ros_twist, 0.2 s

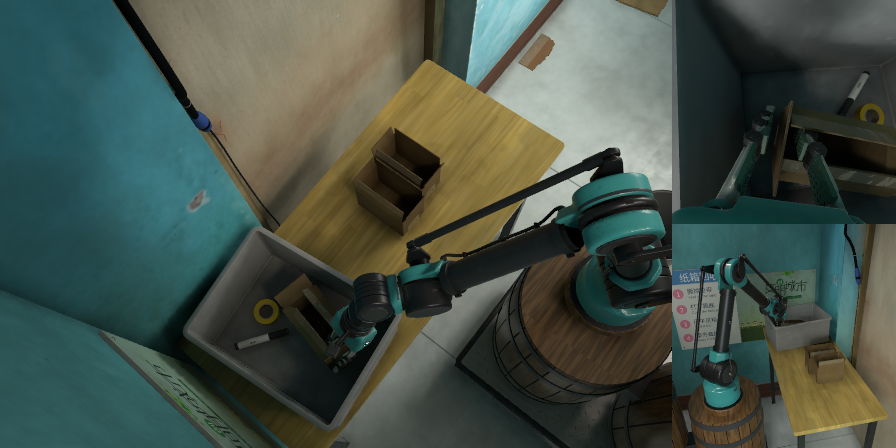R 602 490 113, 9 50 -86, 98 -18 0, 28. Camera 345 534 1537, 30 -19 -93, -76 -64 -11

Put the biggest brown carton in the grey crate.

twist: {linear: {x: -0.009, y: -0.047, z: 0.077}, angular: {x: 0.00, y: 0.00, z: 0.00}}
gripper: {position: 0.028}
